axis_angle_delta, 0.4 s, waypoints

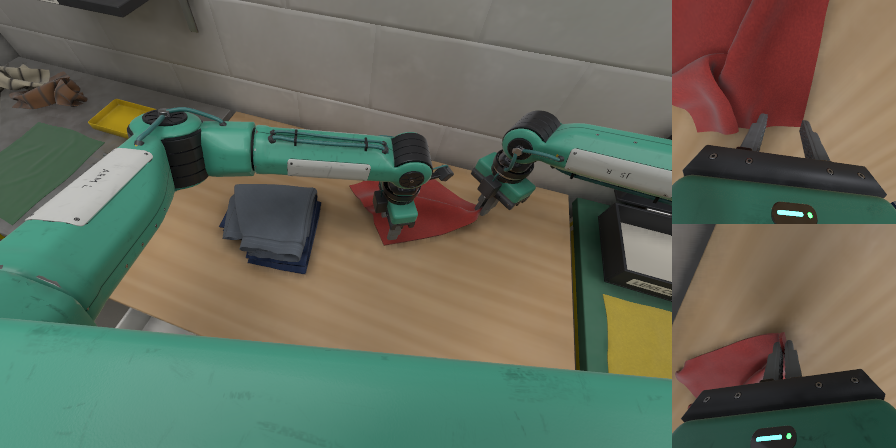R 574 -292 849, 0 1 -100, -82 -57 0, 5. L 518 -81 841, 4 1 -100, -97 -23 -4, 49. Base. Head 5 57. Camera 126 4 1437, 54 5 -84, 9 -100 0

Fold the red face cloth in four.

right position: 0.0 0.0 0.0; rotation: -0.03 0.11 -0.99 0.1; gripper: 0.0
left position: -0.8 -0.4 -1.9; rotation: 0.04 -0.15 0.99 5.2; gripper: 4.6
base: 0.0 0.0 0.0
